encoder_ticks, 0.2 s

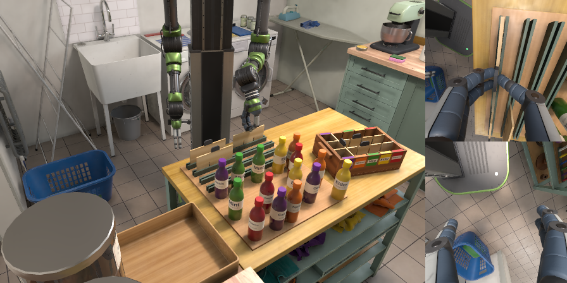R joints 3 -24 63 -2 -74 -1, 99 -225 696, 9 0 -100, 100 -1 9, 126, tips 0 -75 146, 12 74 147, -12 74 147. L joints -25 -2 100 -27 -74 -129, 460 88 973, -8 -3 -100, 91 40 -8, 1, tips 0 9 145, 12 -9 147, -12 -9 147. Torso joints 829. Base. Camera 1658 -284 1731, -82 14 -56, 16 99 1
2082,1773,2770,2030,1207,2031,126,0,-75,146,12,74,147,-12,74,147,1765,2021,3183,1742,1202,578,1,0,9,145,12,-9,147,-12,-9,147,829,0,0,2048

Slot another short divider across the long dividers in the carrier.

2082,1773,2770,2030,1207,2031,126,0,-75,146,12,74,147,-12,74,147,1765,2021,3183,1742,1202,578,0,0,-15,132,12,9,138,-12,11,137,829,0,0,2048
